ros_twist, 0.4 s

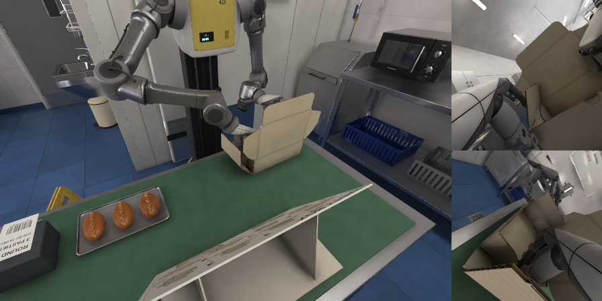R 619 -109 915, 35 0 -94, -3 100 -1, 0, tips 17 43 134, 25 58 136, 6 55 135, -12 51 130. L 530 111 960, 68 16 -72, -70 -16 -70, 71, tips 12 -9 134, 22 -71 137, 6 -122 134, -13 -121 129. Base. Camera 1112 -461 1420, -70 36 -62, 47 88 -2

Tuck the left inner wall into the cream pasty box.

right_twist: {linear: {x: 0.000, y: 0.000, z: 0.000}, angular: {x: 0.00, y: 0.00, z: 0.00}}
right_gripper: {position: 0.000}
right_thumb: {thumb_x: 0.000, thumb_y: 0.000, thumb_z: 0.000}
right_index: {index_x: 0.000, index_y: 0.000, index_z: 0.000}
right_middle: {middle_x: 0.000, middle_y: 0.000, middle_z: 0.000}
right_ring: {ring_x: 0.000, ring_y: 0.000, ring_z: 0.000}
left_twist: {linear: {x: 0.000, y: 0.000, z: 0.000}, angular: {x: 0.00, y: 0.00, z: 0.00}}
left_gripper: {position: 0.073}
left_thumb: {thumb_x: -0.008, thumb_y: 0.039, thumb_z: 0.007}
left_index: {index_x: 0.008, index_y: -0.006, index_z: 0.000}
left_middle: {middle_x: 0.000, middle_y: 0.000, middle_z: 0.000}
left_ring: {ring_x: 0.000, ring_y: 0.000, ring_z: 0.000}
cmd_vel: {linear: {x: 0.000, y: 0.000}, angular: {z: 0.000}}
